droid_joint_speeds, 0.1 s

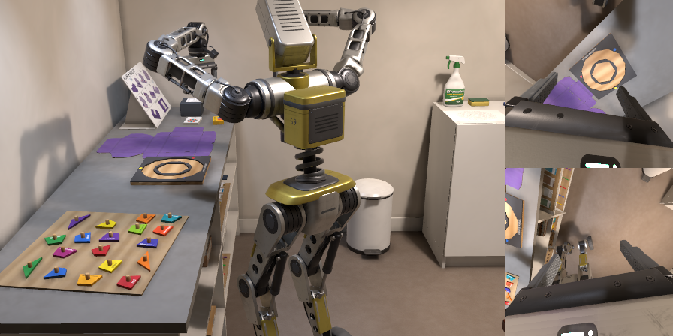R joints -30 133 49 103 -52 91 -138, 394 -249 355, 0 0 -100, 0 -100 0, 110. L joints 120 29 -99 88 -64 97 -122, 451 117 336, 0 0 -100, 0 100 0, 110. Torso joints 415. Base. Camera -1405 1116 794, 78 -51 -35, -56 -83 -3

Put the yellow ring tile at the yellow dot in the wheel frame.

[0.00, 0.01, 0.00, 0.00, 0.00, 0.00, 0.00, 0.00, -0.04, 0.08, 0.00, -0.02, 0.02, -0.03, 0.00, 0.00, 0.000, 0.000, 0.000, 0.00]
